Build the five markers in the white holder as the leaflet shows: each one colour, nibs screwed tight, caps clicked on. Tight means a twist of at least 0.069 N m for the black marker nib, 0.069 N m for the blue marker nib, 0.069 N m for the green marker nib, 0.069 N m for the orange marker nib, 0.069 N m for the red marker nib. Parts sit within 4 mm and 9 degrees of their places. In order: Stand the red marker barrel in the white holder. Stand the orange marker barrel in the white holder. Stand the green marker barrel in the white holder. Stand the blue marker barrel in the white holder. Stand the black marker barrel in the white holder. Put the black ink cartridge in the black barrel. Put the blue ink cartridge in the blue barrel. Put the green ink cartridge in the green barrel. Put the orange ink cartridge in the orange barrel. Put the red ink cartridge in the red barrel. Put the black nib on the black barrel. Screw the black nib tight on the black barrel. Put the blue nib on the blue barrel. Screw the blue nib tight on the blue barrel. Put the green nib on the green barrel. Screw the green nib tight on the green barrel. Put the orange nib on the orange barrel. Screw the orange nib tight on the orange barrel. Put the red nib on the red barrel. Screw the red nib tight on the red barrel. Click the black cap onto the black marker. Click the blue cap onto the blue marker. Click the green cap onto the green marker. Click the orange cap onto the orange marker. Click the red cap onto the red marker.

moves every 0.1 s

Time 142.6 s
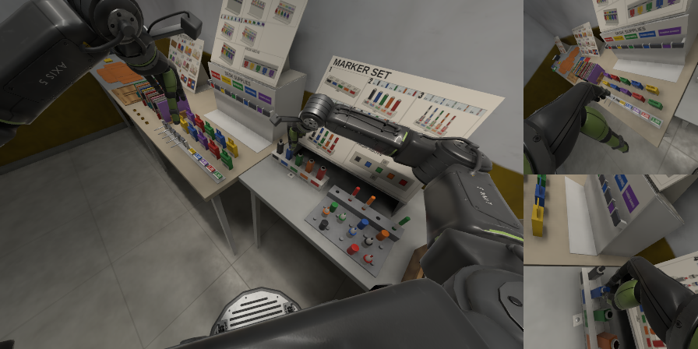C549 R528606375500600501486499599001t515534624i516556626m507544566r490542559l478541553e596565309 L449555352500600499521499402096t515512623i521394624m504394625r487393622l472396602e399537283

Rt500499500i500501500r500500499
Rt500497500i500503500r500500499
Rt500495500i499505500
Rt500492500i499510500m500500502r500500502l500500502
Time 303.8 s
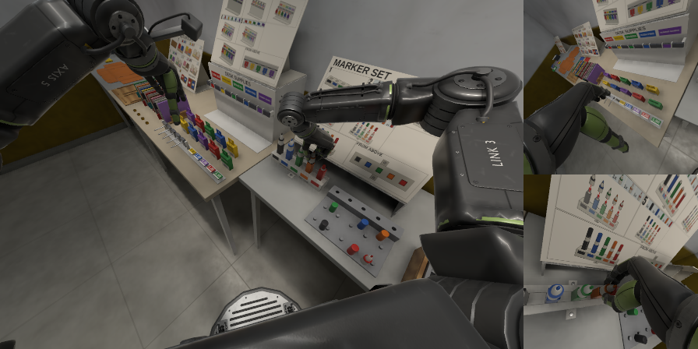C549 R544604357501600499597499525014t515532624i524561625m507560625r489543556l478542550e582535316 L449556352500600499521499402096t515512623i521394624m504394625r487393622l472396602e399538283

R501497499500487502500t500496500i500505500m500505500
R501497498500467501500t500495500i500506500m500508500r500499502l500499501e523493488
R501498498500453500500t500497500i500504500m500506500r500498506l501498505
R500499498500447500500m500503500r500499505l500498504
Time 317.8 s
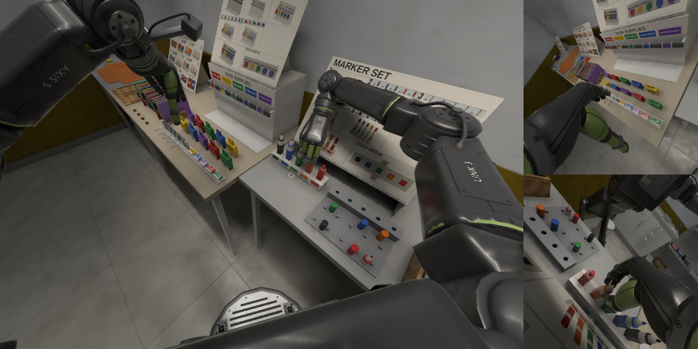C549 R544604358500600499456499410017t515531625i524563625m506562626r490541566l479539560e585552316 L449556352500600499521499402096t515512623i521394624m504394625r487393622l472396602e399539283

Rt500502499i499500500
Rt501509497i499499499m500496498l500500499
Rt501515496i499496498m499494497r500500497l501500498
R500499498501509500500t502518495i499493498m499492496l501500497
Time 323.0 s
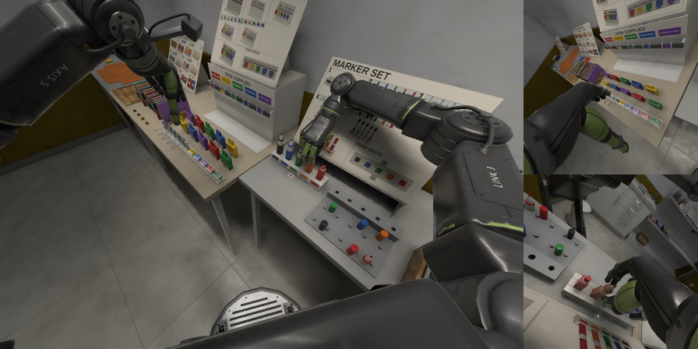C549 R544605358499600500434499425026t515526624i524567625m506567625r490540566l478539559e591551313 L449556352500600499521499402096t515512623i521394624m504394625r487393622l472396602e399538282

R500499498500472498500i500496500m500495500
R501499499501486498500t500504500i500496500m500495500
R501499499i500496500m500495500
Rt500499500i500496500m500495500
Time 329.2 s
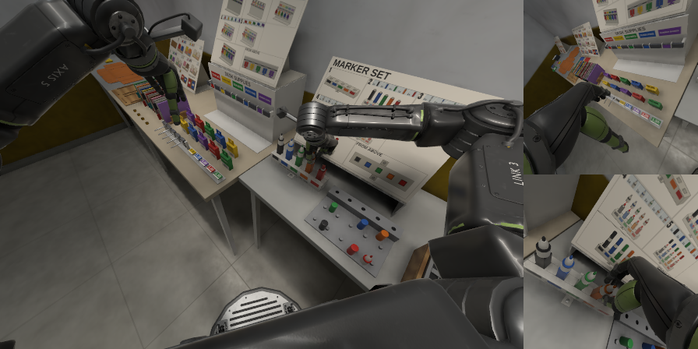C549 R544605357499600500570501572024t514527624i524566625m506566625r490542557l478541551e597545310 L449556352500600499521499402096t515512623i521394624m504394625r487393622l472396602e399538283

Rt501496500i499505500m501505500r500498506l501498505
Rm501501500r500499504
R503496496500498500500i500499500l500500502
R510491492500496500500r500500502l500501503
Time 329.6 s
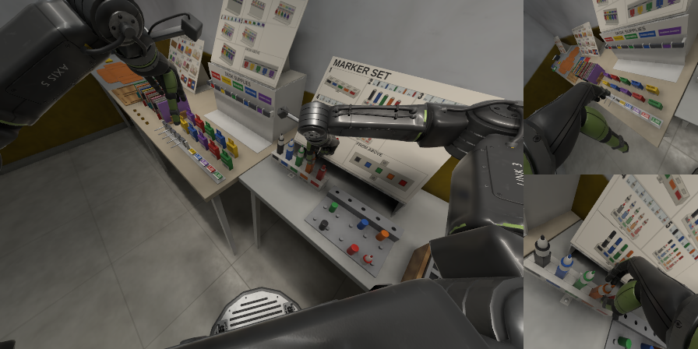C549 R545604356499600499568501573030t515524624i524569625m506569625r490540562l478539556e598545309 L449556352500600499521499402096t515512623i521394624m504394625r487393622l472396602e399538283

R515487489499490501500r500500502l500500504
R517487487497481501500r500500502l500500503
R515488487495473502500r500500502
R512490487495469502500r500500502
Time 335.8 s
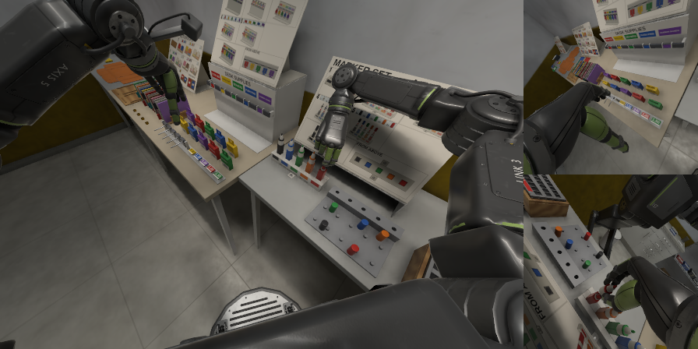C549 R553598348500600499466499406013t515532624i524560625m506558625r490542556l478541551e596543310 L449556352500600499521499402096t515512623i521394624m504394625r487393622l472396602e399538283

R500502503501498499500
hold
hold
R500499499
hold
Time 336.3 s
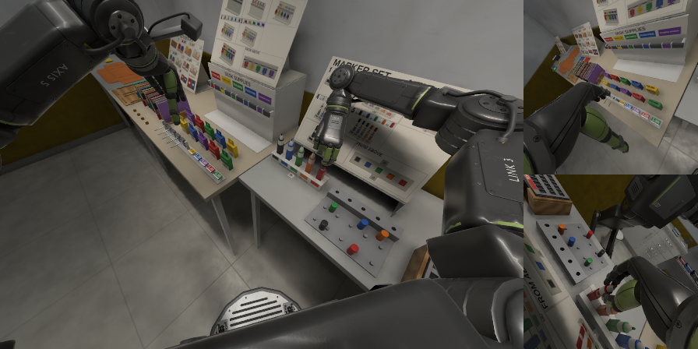C549 R553598349500600499468500405013t515532624i524560625m506558625r490542556l478541551e594543311 L449556352500600499521499402096t515512623i521394624m504394625r487393622l472396602e399538283

hold
R500499499
R500501499499500503500
R500503499498500505500
R500504499
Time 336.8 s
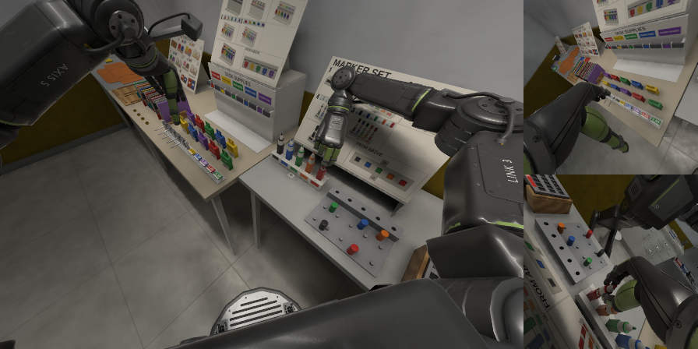C549 R553599349497600498468497405013t515532624i524560625m506558625r490542556l478541551e595545311 L449556352500600499521499402096t515512623i521394624m504394625r487393622l472396602e399538283

R499505499
R499505499500500500500
R499504499
R499504499
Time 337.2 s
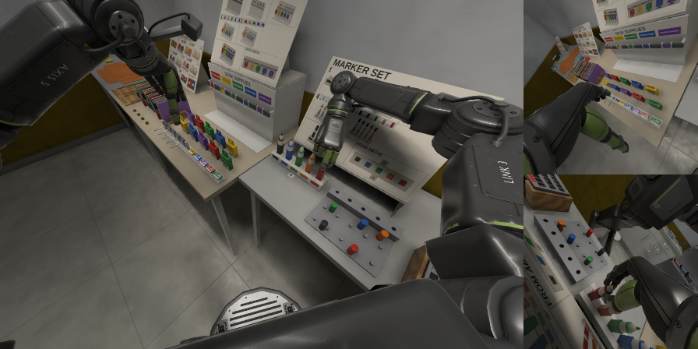C549 R553602349496600497468496405013t515532624i524560625m506558625r490542556l478541551e595546311 L449556352500600499521499402096t515512623i521394624m504394625r487393622l472396602e399538283

R499504498e498499501
R500504498
R500503499
hold
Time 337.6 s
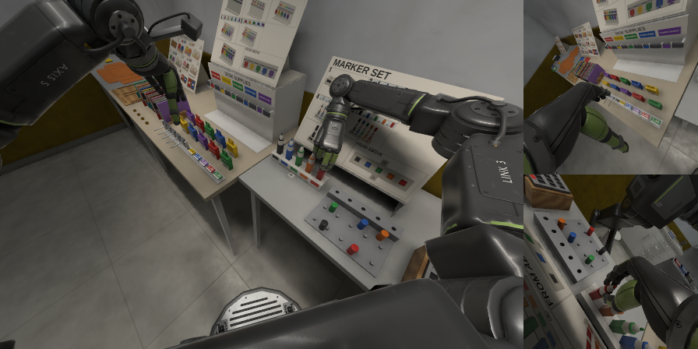C549 R553604349496600497468496405013t515532624i524560625m506558625r490542556l478541551e594546311 L449555352500600499521499402096t515512623i521394624m504394625r487393622l472396602e399538283

hold
R499501499500513500500
R500501499500528500500
R501500498500541500500e529500479
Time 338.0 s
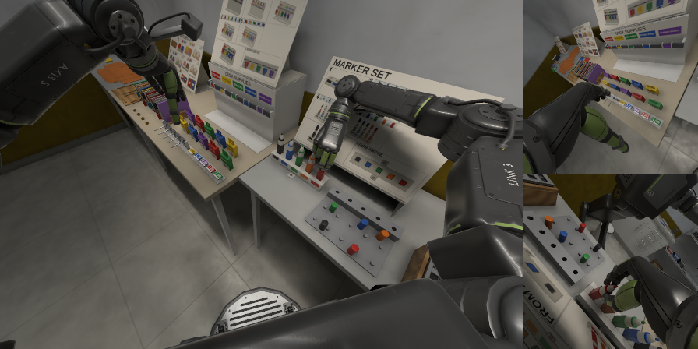C549 R553604349495600498449496414013t514532624i524560625m506558625r490542556l478541551e599547309 L449556352500600499521499402096t515512623i521394624m504394625r487393622l472396602e399538283

R501501498500550500500
R500501498500553500500
R500501498500553500500
R500501498500553500500e532499460
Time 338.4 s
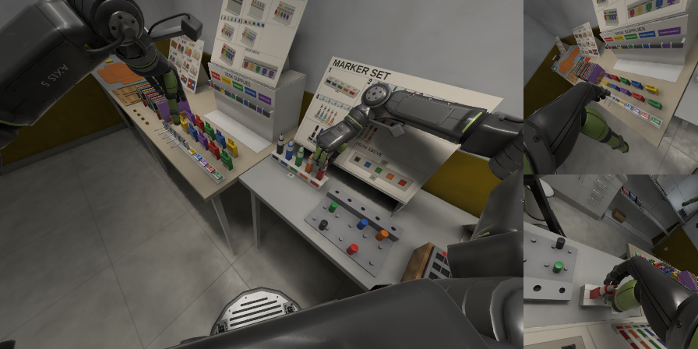C549 R553604349496600502404497474013t514532624i524560625m506558625r490542556l478541551e614548295 L448556352500600499521499402096t515512623i521394624m504394625r487393622l472396602e399538283

R500501498501552501500
R499501498501546501500
R499501498500540500500
R499501498500538500500
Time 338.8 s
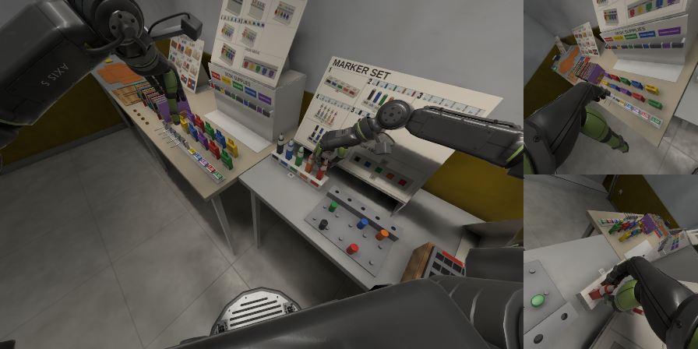C549 R553604350498600504409497541013t514532624i524560625m506558625r490542556l478541551e623548282 L448555352500600499521499402096t515512623i521394624m504394625r487393622l472396602e399538283

R499501498500537500500
R499501498500535500500
R499501498500535500500m500492496r500501499
R499501498500537500500
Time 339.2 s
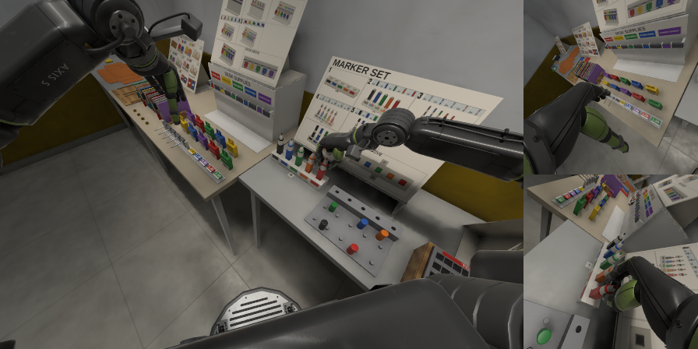C549 R552604349500600504443497582013t514532624i524560625m506558625r490542556l478541551e624548278 L448555352500600499521499402096t515512623i521394624m504394625r487393622l472396602e399538283

R499501499501539500500
R499501499501542500500
R499501499500547500500e477489535
R499501499500551499500
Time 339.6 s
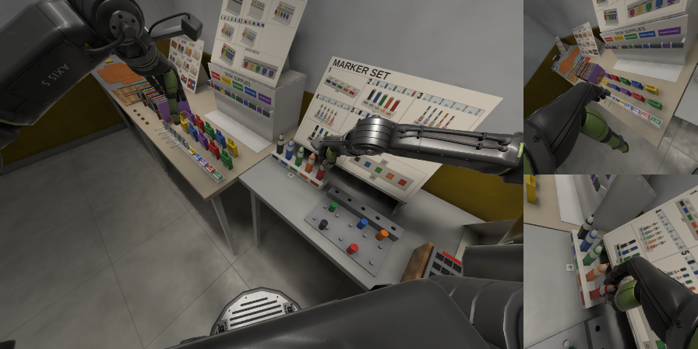C549 R552604349502600503493497600013t514532624i524560625m506558625r490543556l478541551e619545288 L448555352500600499521499402096t515512623i521394624m504394625r487393622l472396602e399538283

R499501500500554499500
R499501500500554499500e457491544
R499501499500554499500
R499501499500551499500t501509498i499496499m500495498e458488531
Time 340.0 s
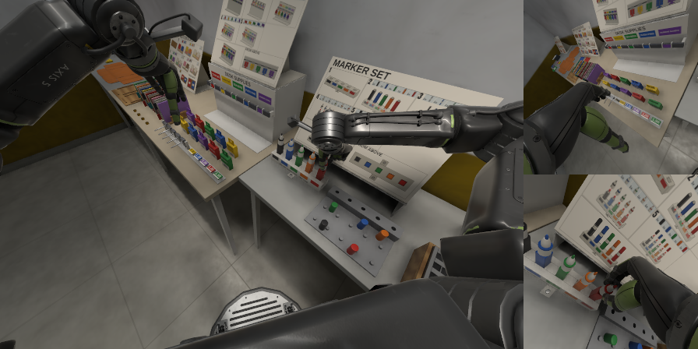C549 R553604349504600500574497567013t514532624i524560625m506558625r490543556l478541551e602542306 L449556352500600499521499402096t515512623i521394624m504394625r487393622l472396602e399538283

R500500499499542499500t500502500i500499500m500499500e467486521
R500499498500527500500t500498500i500502500m500501500
R500499498501503503500t500497500i500504500m500503500
R501498498501481505500t501494500i500507500m500508500r500499501l500500501
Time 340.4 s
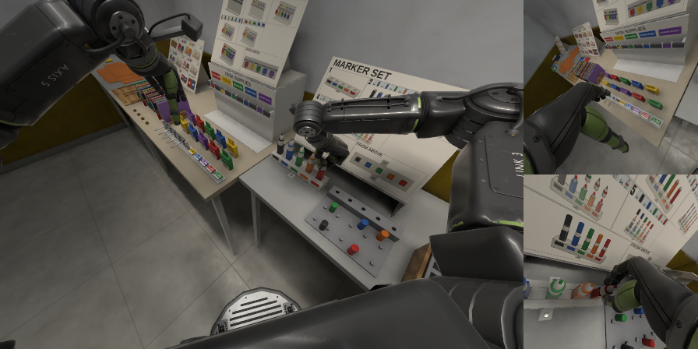C549 R553604349502600499594499535017t513529624i524562625m506560625r490543556l478541551e595539310 L449556352500600499521499402096t515512623i521394624m504394625r487393622l472396602e399538283

R501497498501462503500t501495500i500506500m500509500r500498504l500499503e528497479
R501498498500451501500t501498500m500506500l501497504
R500498498500446500500m500502500r500499507l501498505
R500499499500446500500r500499505l500499503
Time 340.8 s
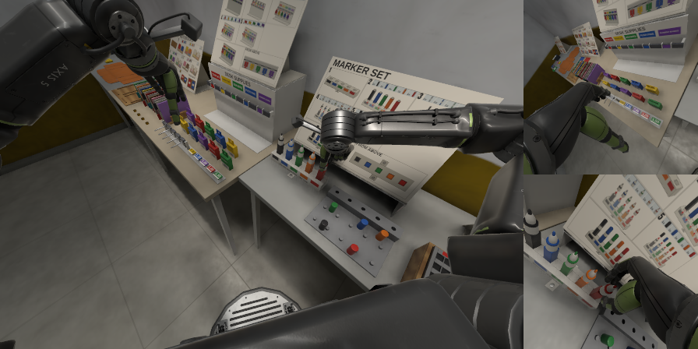C549 R552604349500600499550501587028t514525625i524568625m506568625r490541561l479539555e610540298 L449556352500600499521499402096t515512623i521394624m504394625r487393622l472396602e399538283

R499499499500447501500r500499504l500500502e534512460
R499498499501449501500r500500502l500500502
R500498499501454501500r500500502l501500502
R500499499500459501500
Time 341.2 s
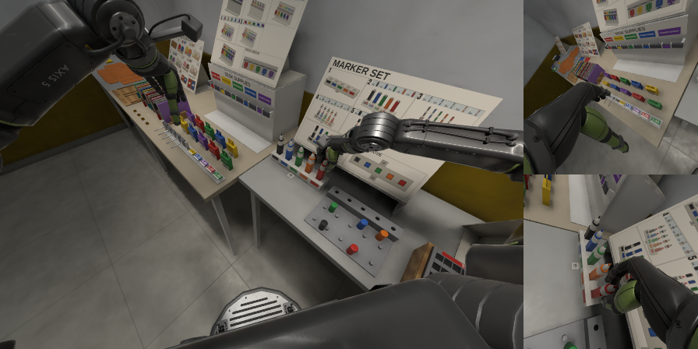C549 R552604349500600499476501597028t514525625i524568625m506568625r490540565l478539558e622545283 L448556352500600499521499402096t515512623i521394624m504394625r487393622l472396602e398538283

R500499499500461501500l501500502
R500499500500462501500
R500498500500463500500l500500501
R500498500501463500500
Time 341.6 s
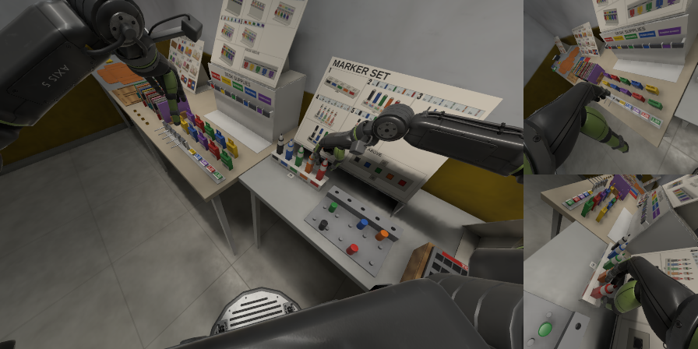C549 R552604349500600499427501568028t514526625i524568625m506568625r490540566l479539559e623547280 L448556352500600499521499402096t515512623i521394624m504394625r487393622l472396602e399538283

R500499500500462500500
R499498499500461501500
R497499498500457500500e486507524
R498499499500451500500
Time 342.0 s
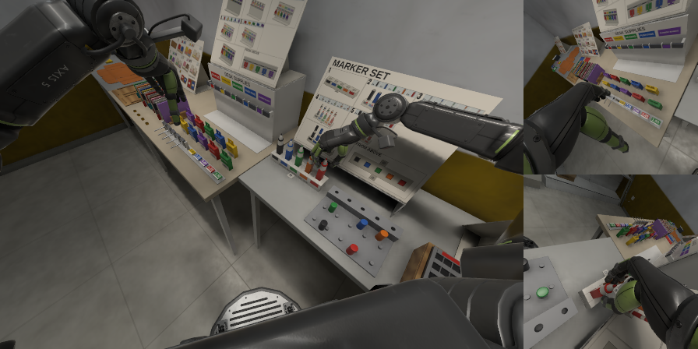C549 R553604349501600500401501515028t514526625i524568625m506568625r490540566l479539559e619548288 L448556352500600499521499402096t515512623i521394624m504394625r487393622l472396602e398538283

R499499499500447500500
R500498500501446500500
R500499499500445499500e463498536
R499499499500445499500t501502500i500499500m500499500e460492534
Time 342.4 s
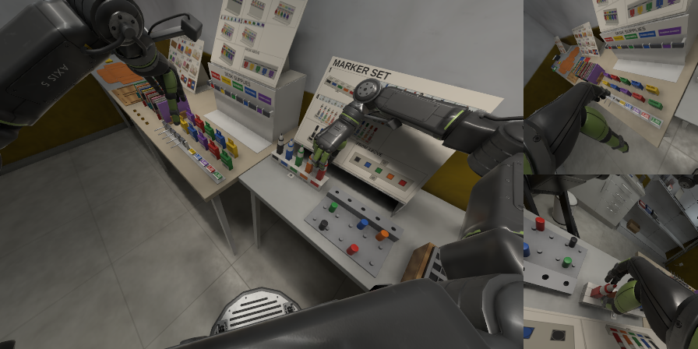C549 R553604349500600500422500438028t514526625i524568625m506568625r490540566l479539559e606549303 L448556352500600499521499402096t515512623i521394624m504394625r487393622l472396602e399538283

R499498499500453499500t501506500i500496500m500495500
R499498499500464499500
R500499499500478499500t500505500i500496500m500495500
R501498499500491499500t500505500i500495500m500495500
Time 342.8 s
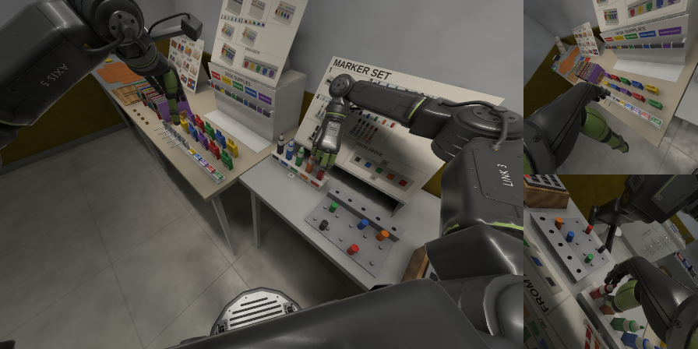C549 R553604349499600500466500406018t515531625i524564625m506563625r490540566l479539559e595548311 L449556352500600499521499402096t515512623i521394624m504394625r487393622l472396602e399538283

Rm500495500
Rt500501500i499500500m500499500
Rt500508497i499498499m500498498r500500499l500500499
R499499499500509499500t501514495i499495498m500495497r500500497l501500497
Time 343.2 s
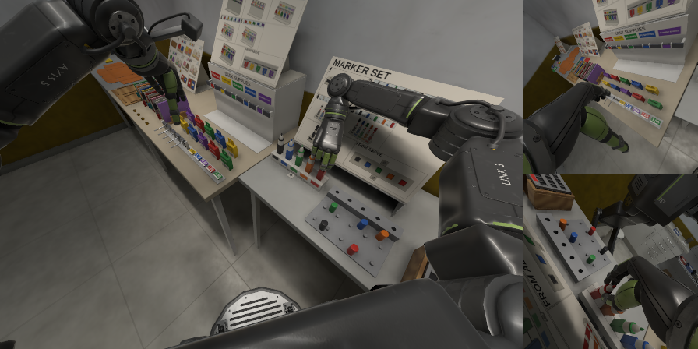C549 R553604349500600500468500405015t515532625i524563626m506561626r490540566l479539559e595548311 L449556352500600499521499402096t515512623i521394624m504394625r487393622l472396602e399538283

R499499499501522499500t501517494i499492497m499493496e512498492
R500499498501535500500t501515495m499493497r500500497l501501497
R501499498500546500500r500500497l501501497
R501499498500552500500e534501471
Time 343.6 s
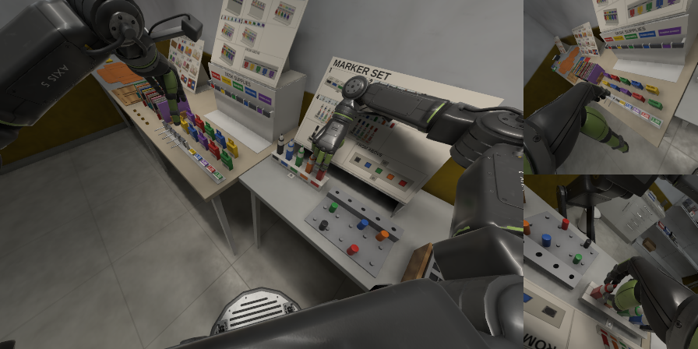C549 R553604349501600500426501432013t514534624i524562625m506561625r490540562l479540555e604548304 L449556352500600499521499402096t515512623i521394624m504394625r487393622l472396602e399538283

R500499498501553501500r500500497l500500498
R499499498501554501500
R499498498500553500500t503515495r500501497l500500498
R499498498500549500500e521498469
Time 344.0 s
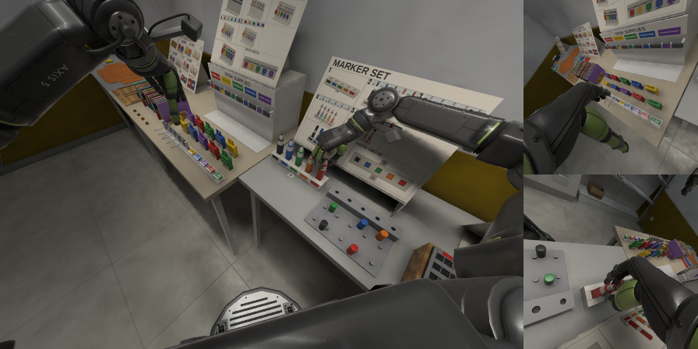C549 R553604349501600499400501507013t514534624i524562625m506561625r490540559l479540553e618549289 L448556352500600499521499402096t515512623i521394624m504394625r487393622l472396602e398538283

R499498499501544501500
R499498499501541501500r500501499l500501499
R499499498501539500500
R498499498500537499500
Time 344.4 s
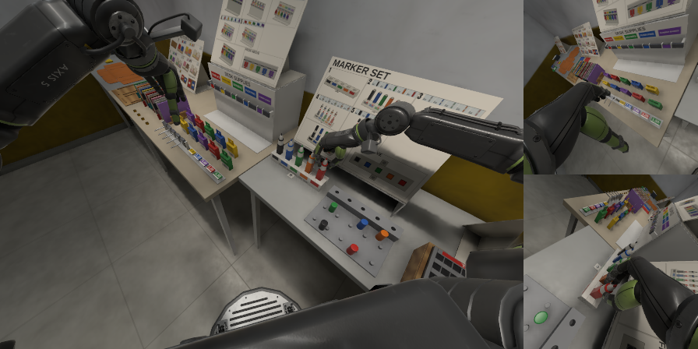C549 R553604349500600499424500564013t515534624i524562625m506561625r490541557l479541552e624549280 L448556352500600499521499402096t515512623i521394624m504394625r487393622l472396602e399538283

R498499499500537500500r499501499l500501499
R499499499500538500500
R499498499501539500500
R499498499501541500500
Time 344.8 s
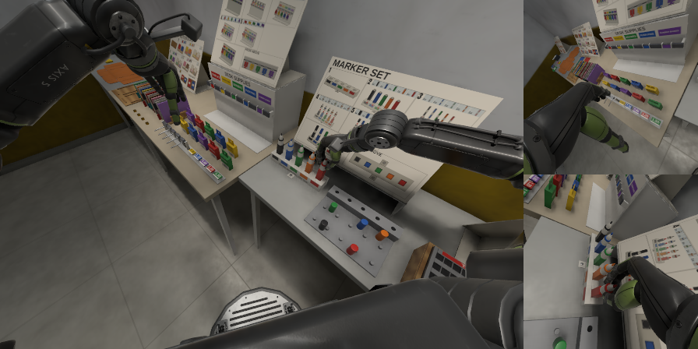C549 R552604349499600499470501596013t515534624i524562625m506561625r490542556l478542551e623548281 L448556352500600499521499402096t515512623i521394624m504394625r487393622l472396602e399538283

R499498499500546500500e483491528
R499499500500550499500
R498499500500553499500
R498499500499553500500e461491542
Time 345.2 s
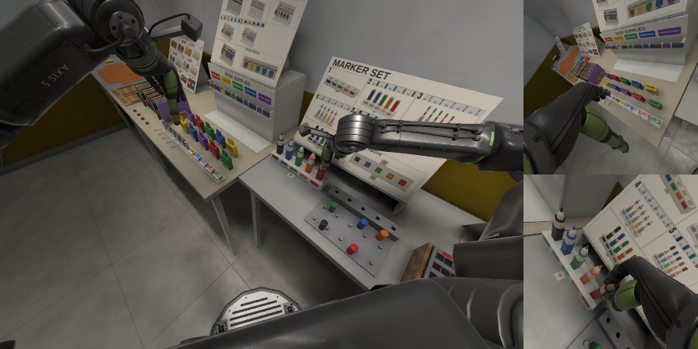C549 R552604349499600500542501591013t515534624i524562625m506561625r490542556l478542551e613545296 L448556352500600499521499402096t515512623i521394624m504394625r487393622l472396602e399538283

R499498499499554499500
R500498499499551499500t502509498i499495499m500496499e460490532
R499499498499541499500t500502500i500499500m500499500
R500498498500526499500t500499500i500501500m500501500
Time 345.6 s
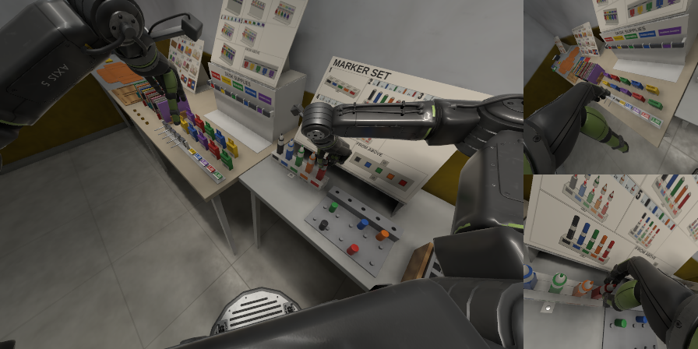C549 R552604349499600500592501540014t515533624i524562625m506561625r490542556l478542551e598542308 L449556352500600499521499402096t515512623i521394624m504394625r487393622l472396602e399538283

R500499498499503499500t500497500i500504500m500504500e497497502
R501499499499481500500t500496500i500505500m500505500e511496492
R501499499500462500500t500497500m500504500
R500499498500450500500t500496500i500501500r500499502l500499501
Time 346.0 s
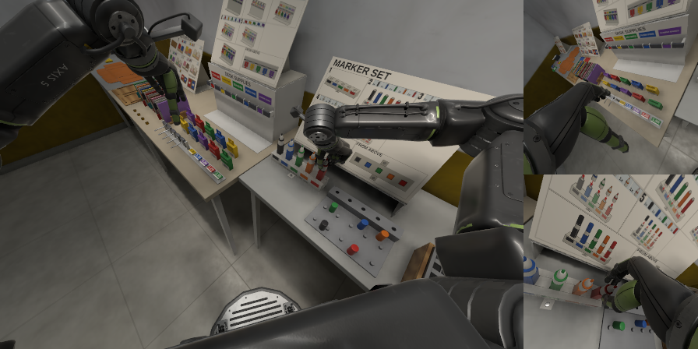C549 R553604349499600500581501559023t514529624i524567625m506566625r490542556l478542551e602541305 L449556352500600499521499402096t515512623i521394624m504394625r487393622l472396602e399538283

R500499498500445500500m500501500r501497503l501497503e539504464
R500499498500446500500t501498500i499500500r500499506l501498505
R499499499500447500500i500501500m500501500r500500504
R499498499500448501500i500501500r500499503l500500502
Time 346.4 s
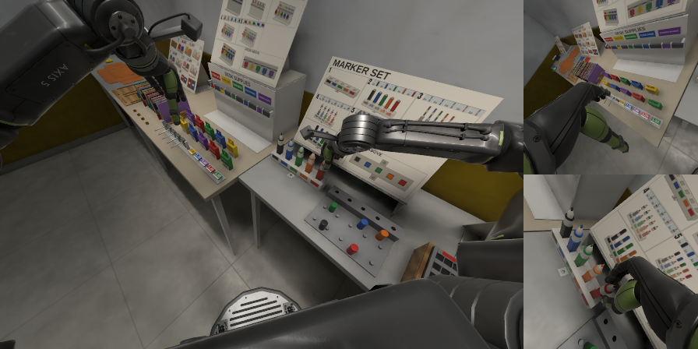C549 R552604349500600498512502599026t515527624i524567625m506567625r490540562l479539555e618545289 L448556352500600499521499402096t515512623i521394624m504394625r487393622l472396602e399538283

R500498499500453501500t500499500r500500502l500500502
R500498499501457501500r500500502
R499499499501460501500r500500502
R500499500500462501500r500500502l501500502e502499495
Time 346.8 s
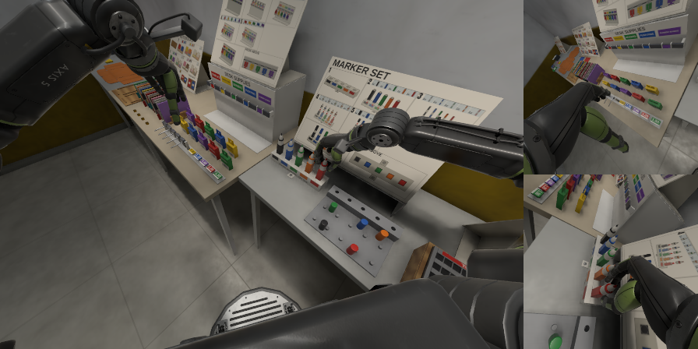C549 R552604349501600499448501585027t515526624i524568625m506568625r490540564l478539557e624548280 L448556352500600499521499402096t515512623i521394624m504394625r487393622l472396602e399538283

R500498500500463501500r500500502
R499498500500462501500l500500502
R499499500500461500500l500500501
R499498499501459500500m501501500
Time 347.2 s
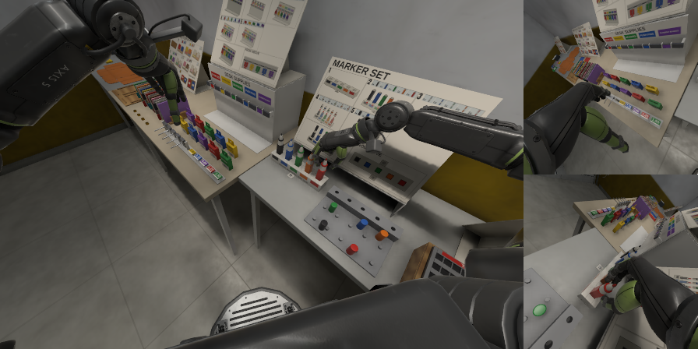C549 R553604350500600499410501544026t515526624i524568625m505566625r490540566l479539559e622548283 L448556352500600499521499402096t515512623i521394624m504394625r487393622l472396602e398538283

R497499497500454500500e483506528
R498498499500449500500
R499499499500446500500
R500499500500445500500e464498540
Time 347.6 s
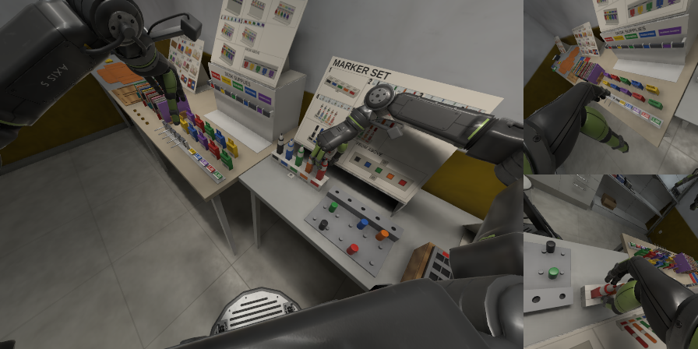C549 R553604349500600500402500481027t515526624i524568625m506568625r490540566l479539559e613549296 L448556352500600499521499402096t515512623i521394624m504394625r487393622l472396602e399538283

R500499499500445499500
R499498499500447499500t500504500i500497500m500497500e461493532
R499499499500455499500t500505500i500496500m500496500
R500497499500466499500t500505500i500496500m500496500
